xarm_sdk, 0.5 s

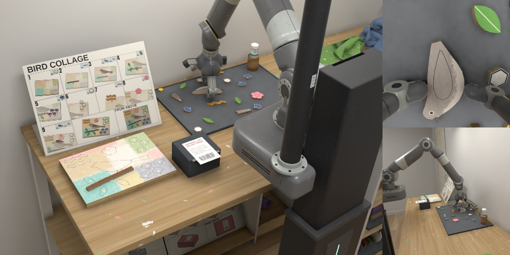R 644 -134 17, 11 -5 -99, 90 -41 13, 46, tips 0 -36 158, 30 125 157, 0 33 161, -30 124 157. Base. Camera -720 960 1136, 64 -48 -60, -58 -81 3
arm.set_servo_cartesian([644.3, -133.9, 16.9, 172.7, 0.1, 65.6])
arm.set_gripper_position(256)
arm.move_thumb(0.0, -35.7, 158.0)
arm.move_index(30.3, 124.6, 156.9)
arm.move_middle(0.0, 33.5, 160.6)
arm.move_ring(-30.3, 124.2, 157.2)
base.move(0.0, 0.0, 0.0)

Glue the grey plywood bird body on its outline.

arm.set_servo_cartesian([644.8, -134.0, 15.5, 172.6, 0.1, 65.6])
arm.set_gripper_position(233)
arm.move_thumb(0.0, -37.4, 161.0)
arm.move_index(30.3, 124.7, 156.8)
arm.move_middle(0.0, 26.1, 160.2)
arm.move_ring(-30.3, 124.4, 157.5)
base.move(0.2, 0.0, 0.0)
